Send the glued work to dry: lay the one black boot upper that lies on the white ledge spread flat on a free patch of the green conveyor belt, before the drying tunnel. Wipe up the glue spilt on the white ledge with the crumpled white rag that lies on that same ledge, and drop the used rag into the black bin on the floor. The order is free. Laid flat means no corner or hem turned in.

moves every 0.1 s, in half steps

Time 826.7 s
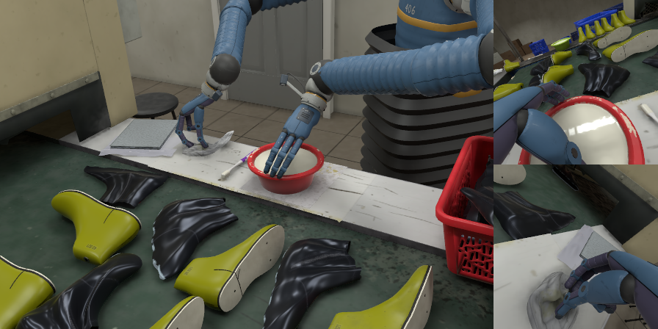C529 R449671592501598482402504518028t515520644i524563641m506564642r491532570e492595717 L508659538461591509533505594116t516550622i523365625m506365625r490364620e606574462

R480508446m500503503
R491508468i500500501 Lt497496503
R515506510
R533506546t500501500 Lr498502503
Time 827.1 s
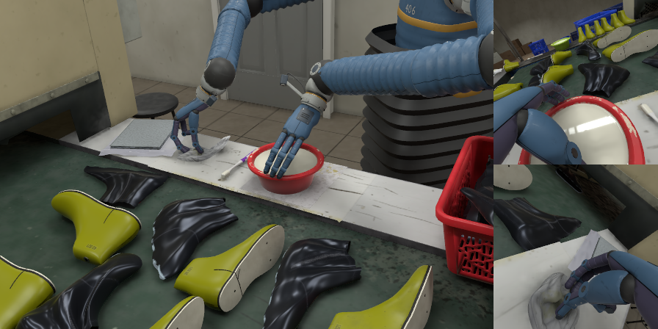C529 R447672585501598482402505519028t514520644i524563642m506562642r491532570e492595712 L507659538461591509533505594116t516550622i523365625m506365625r490365620e606574462

R541508561m500505503
R536508544
R518508491
R503508442m500504502
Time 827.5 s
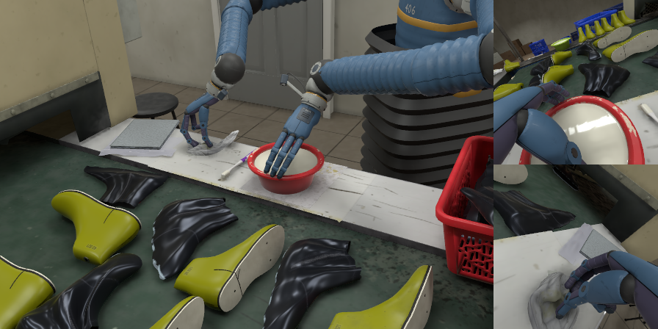C529 R453671594501598482402504518028t514520644i524563643m507564643r491532570e492595719 L508659538461591509533505594116t515549622i523365625m506365625r490364621e606574462

R495508416t500499500m500504502
R491508414i500500499 L502508498
R489506415t501499500 L502508500r497503501
R490506422t501500500 Lt497496503
